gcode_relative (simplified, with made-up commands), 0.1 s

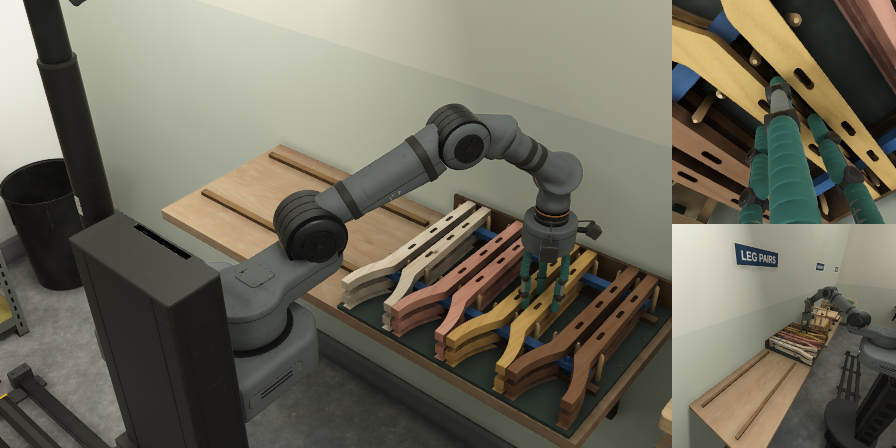R 626 -225 82, -1 0 -100, -2 100 0, 52. Base. Camera -533 -810 1159, 58 58 -57, 68 -73 -5

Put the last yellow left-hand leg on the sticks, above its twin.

G91 G1 X-2.6 Y0.8 Z22.5
